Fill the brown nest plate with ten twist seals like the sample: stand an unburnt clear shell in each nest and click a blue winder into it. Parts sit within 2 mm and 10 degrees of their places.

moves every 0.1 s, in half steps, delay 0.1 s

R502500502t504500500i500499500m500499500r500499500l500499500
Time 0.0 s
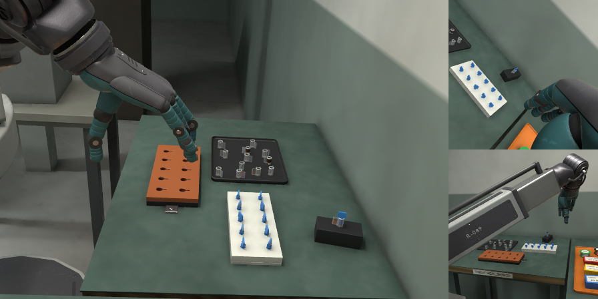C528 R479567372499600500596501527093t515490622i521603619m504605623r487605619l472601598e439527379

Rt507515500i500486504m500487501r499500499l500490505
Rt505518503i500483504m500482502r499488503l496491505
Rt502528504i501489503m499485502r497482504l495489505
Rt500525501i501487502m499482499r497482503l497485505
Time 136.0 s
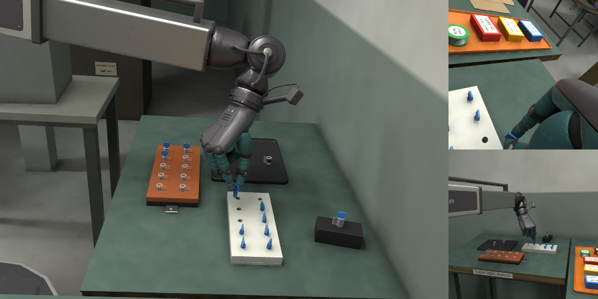C528 R510605418517598492423508436000t522539623i521556621m506529574r493527566l482529566e498551443

R446496587500438500500
R444498589500436502500
R446500589500436500500
R446502589500436500500
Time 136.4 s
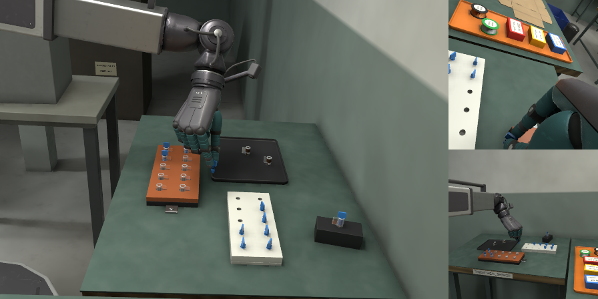C528 R499604437519598500460507409000t522539623i521556621m506529574r493527566l482529566e475550461

R449504586502438500500
R454510579502444500500
R460514568502452500500
R472514548500466500500
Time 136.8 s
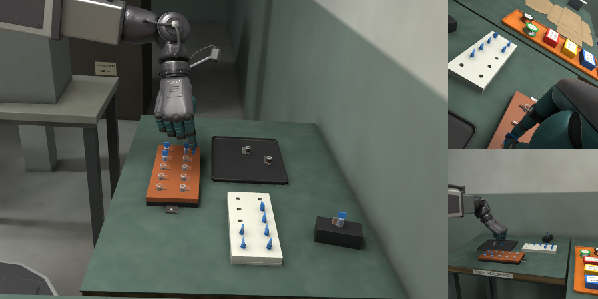C528 R488605455517598508502507400000t522539623i521556621m506529574r493527566l482529566e453550474

R484512529502478500500
R493508513
hold
R502500498500500500500
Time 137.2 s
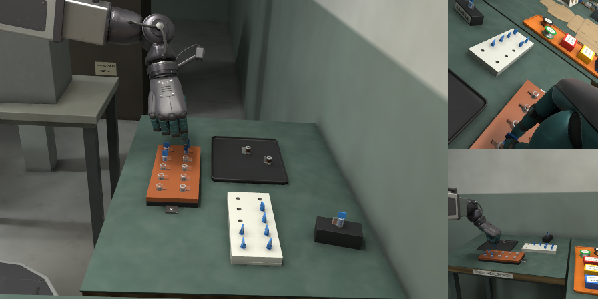C528 R485607460515598511516508402000t522539623i521556621m506529574r493527566l482529566e445552478

hold
hold
R500510500502506498500
R500520502505512497500
R500520502502510498500
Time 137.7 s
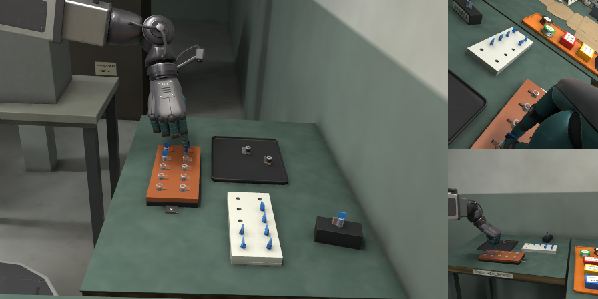C528 R485609460517598511513509401000t522539623i521556621m506529574r493527566l482529566e445552478

R502514500
R502512498500502500500
R502514498
R500516498
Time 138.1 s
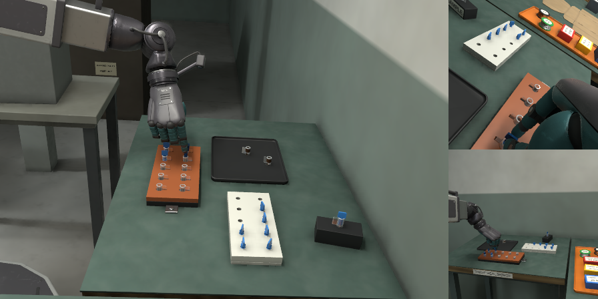C528 R485612461518598511510509401000t522539623i521556621m506529574r493527566l482529566e446555478

R500516500
R502512500
R502508500
hold
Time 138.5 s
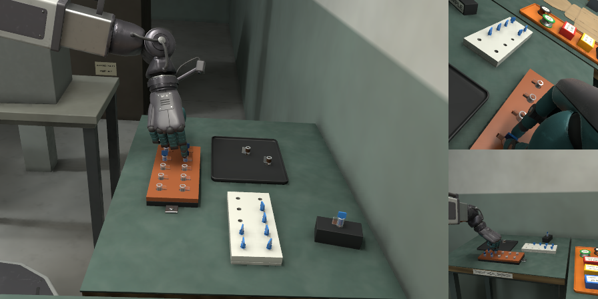C528 R485615461518598511510509401000t522539623i521556621m506529574r493527566l482529566e446558478

hold
hold
Rt500499499i500502500
hold
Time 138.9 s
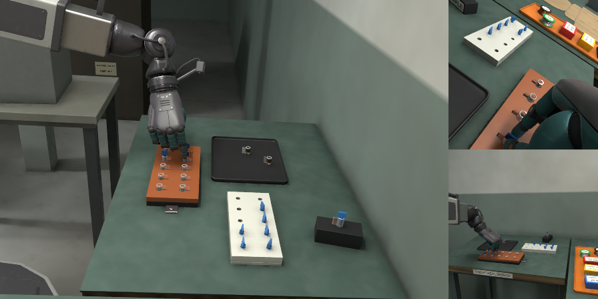C528 R485615461518598511510509401000t522539623i521556621m506529574r493527566l482529566e446558478

hold
Rt500497500i500502500
Rt500496500
Ri500502500
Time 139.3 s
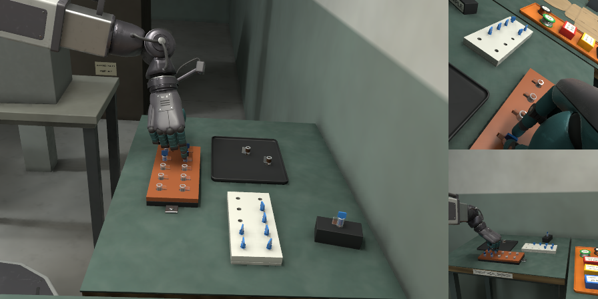C528 R485615461518598511510509401000t522537622i521559622m506529574r493527566l482529566e446558478

Ri500502500
hold
Ri500499500
Ri500499500
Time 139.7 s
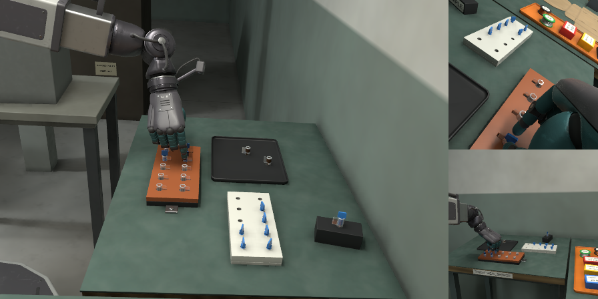C528 R485615461518598511510509401000t521534622i521561622m506529574r493527566l482529566e446558478

hold
Ri500499500
R502498498
R502488498
R502480498500498500500i500502501
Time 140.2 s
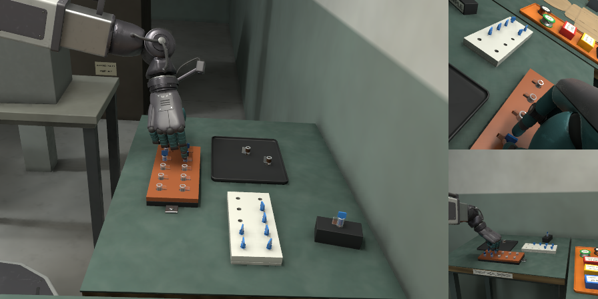C528 R485615461518598511510509401000t521534622i521559622m506529574r493527566l482529566e446558478

R508478491500490500500
R518482479500480502500
R536486462499460504500
R551490447499440506500
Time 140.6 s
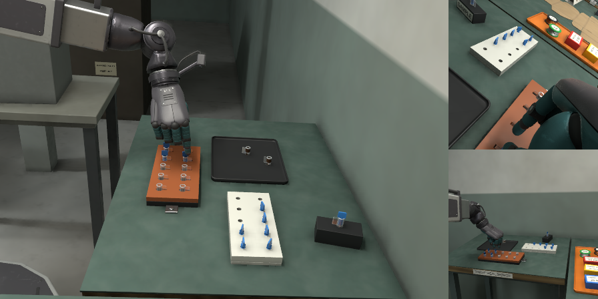C528 R487610458515598513521509403000t521534622i521561622m506529574r493527566l482529566e446554475

R564492435497426506500
R571492428495420505500
R571494426493418503500
R571496426493416503500
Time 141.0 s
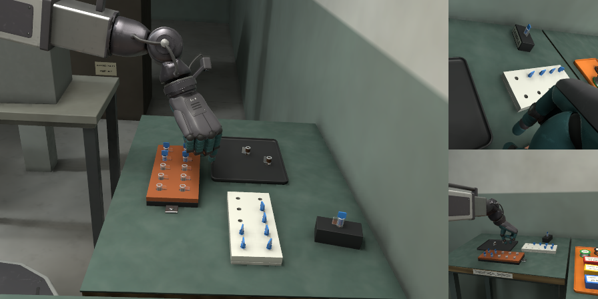C528 R500609444501599515567510427000t521534622i521561623m506529574r493527566l482529566e452552458

R573498429493416503500
R573500431492418500500
R573504431492418498500
R570508432492418498500
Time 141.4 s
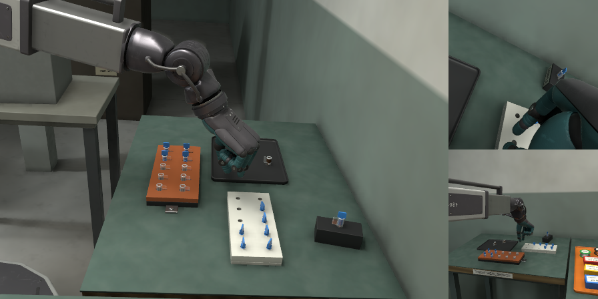C528 R514608429491599507597510478000t521534622i521561623m506529574r493527566l482529566e465552436

R563514439492424498500
R555518450494436497500
R539518465496454497500
R525514478498472498500
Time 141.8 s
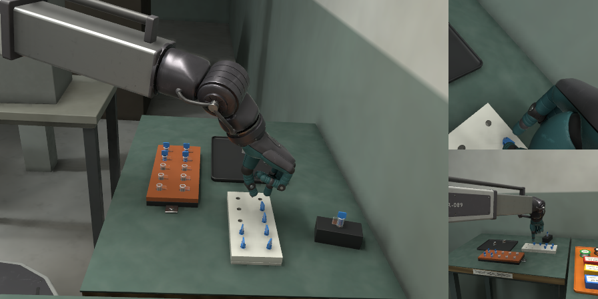C528 R527611416490600498595510528000t521534622i521561623m506529574r493527566l482529566e481554416

R510508490
R503502496500496500500
hold
hold
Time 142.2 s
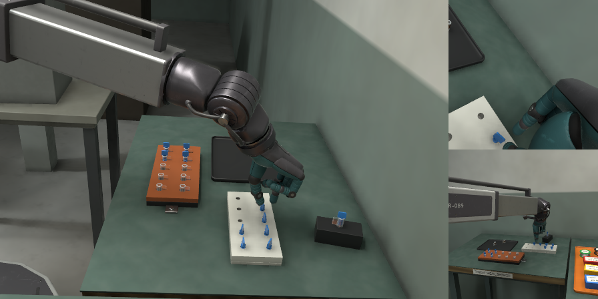C528 R529613414491600496592510537000t521534622i521561623m506529574r493527566l482529566e485556411

R498510508500504500500
R495520513
R496522511500504500500
R501516506
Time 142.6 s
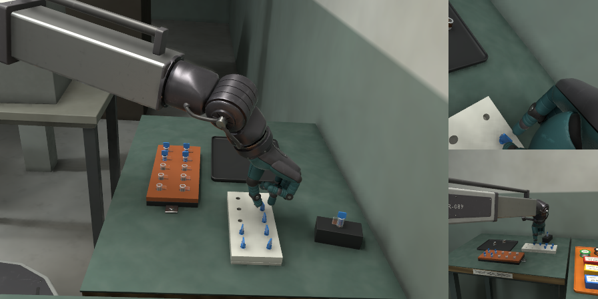C528 R528616416491600497593510535000t521534622i521561623m506529574r493527566l482529566e485558412

hold
hold
R500500502
hold
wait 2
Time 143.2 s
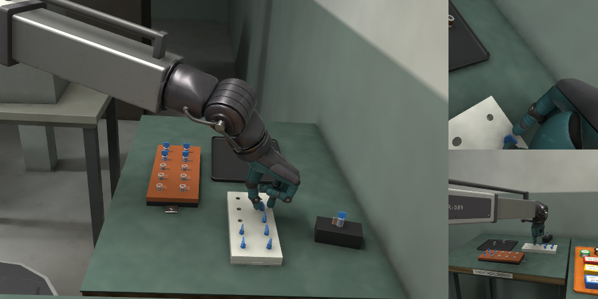C528 R528617416491600497593509534000t521534622i521561623m506529574r493527566l482529566e484560413

Rt500501501i500497500
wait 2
Rt500502500i500497499
Rt500503500
Ri500497500
Rt500503499i500497499
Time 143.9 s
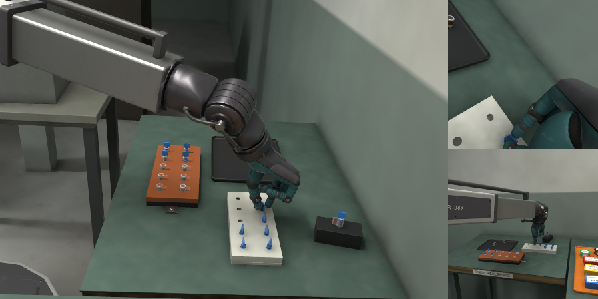C528 R528617416491600497593509534000t522537623i521556621m506529574r493527566l482529566e484560413

Rt500502500
hold
Rt501502500i500498499
Rt501503499
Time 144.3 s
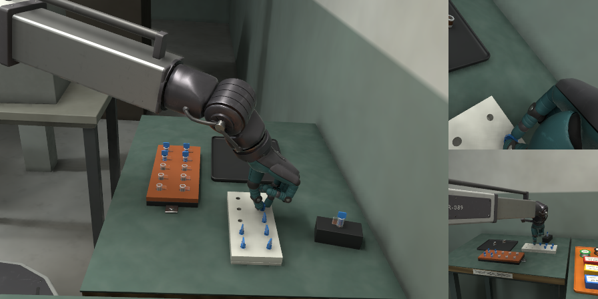C528 R528617416491600497593509534000t522538623i521555621m506529574r493527566l482529566e484560413

Rt501502499i500498499
Ri500497499
R500492500i499497499
R500482500
